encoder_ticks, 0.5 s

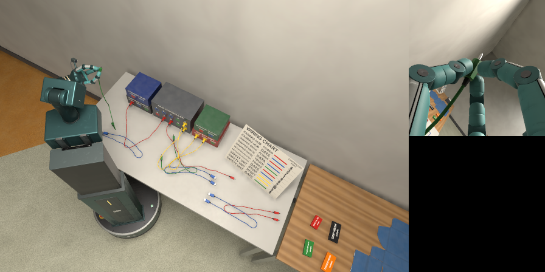R joints -31 37 140 -95 -88 52, 350 -87 1393, -13 -89 44, -81 35 47, 10, tips 0 -15 152, 9 5 150, -13 8 153. Torso joints 680. Base. Camera -630 -333 2449, 44 -17 -88, -21 -97 8
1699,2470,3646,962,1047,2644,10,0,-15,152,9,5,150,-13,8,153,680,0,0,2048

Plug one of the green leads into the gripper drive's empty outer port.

1711,2246,3646,911,916,2793,0,0,-10,150,7,4,149,-7,4,150,680,0,0,2048
